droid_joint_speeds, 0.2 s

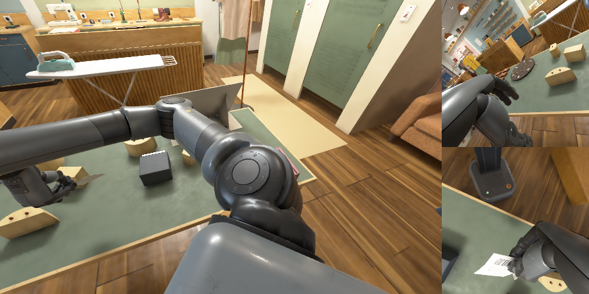R joints 68 49 -56 102 78 -102 -57, 581 -163 225, 34 -59 -74, -37 64 -68, 0, tips 17 41 123, 24 50 124, 6 50 123, -13 48 121. L joints 24 46 -16 134 33 -87 37, 552 182 283, 20 -4 -98, -96 20 -21, 67, tips 17 -5 123, 27 -89 125, 6 -88 124, -16 -89 121. Torso joints 669. Base. Head -66 43. Camera 85 -76 629, 29 -67 -68, -92 -40 0

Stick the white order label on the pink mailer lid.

[0.01, -0.02, 0.00, -0.05, 0.00, 0.00, 0.01, 1.00, 0.000, 0.000, 0.000, 0.000, 0.000, 0.000, 0.000, 0.000, 0.000, 0.000, 0.000, 0.000, 0.02, -0.01, -0.02, -0.03, 0.00, 0.00, 0.00, 0.30, 0.000, 0.000, 0.000, 0.000, 0.000, 0.000, 0.000, 0.000, 0.000, 0.000, 0.000, 0.000, 0.000, 0.002, 0.000, -0.64, 0.00, 0.00]
